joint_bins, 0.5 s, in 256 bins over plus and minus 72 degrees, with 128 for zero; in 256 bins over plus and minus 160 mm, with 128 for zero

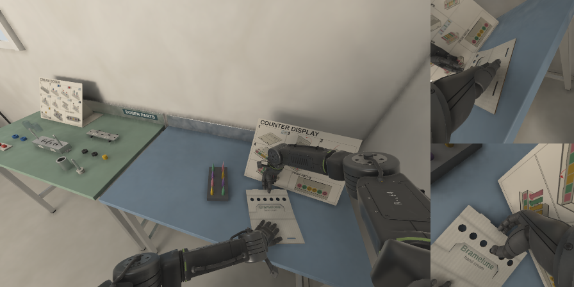R joints 72 46 -106 62 92 -58 30, 518 -348 42, -58 13 -81, 79 -17 -59, 34, tips 13 18 104, 20 64 106, 6 67 106, -8 34 55, -18 33 50. L joints 37 -11 -93 71 15 -50 39, 323 -248 -10, 0 0 -100, -53 85 0, 25, tips 46 -87 62, 23 -119 83, 6 -130 84, -14 -120 83, -33 -103 71. Torso joints 862. Base. Camera 137 -19 691, 74 -17 -65, -22 -98 0

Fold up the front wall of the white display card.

140 151 121 173 95 140 163 43 128 128 128 128 125 128 128 124 127 128 128 128 128 128 128 128 128 128 128 128 128 128 28 128 128 128 127 128 129 127 130 128 127 127 127 128 128 128 127 128 128 128
